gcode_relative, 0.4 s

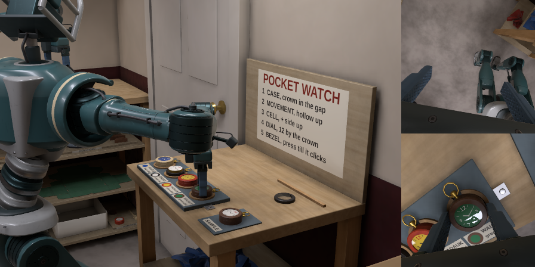R 315 -337 37, 0 0 -100, -64 -77 0, 57. L 263 323 289, 0 0 -100, 0 -100 0, 110. Base. Camera -551 -1231 564, 67 69 -29, 72 -70 -1

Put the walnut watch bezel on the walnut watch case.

T1 G91 G1 X0.0 Y0.0 Z5.6 A-0.2 B-0.1 C0.0 S66.9
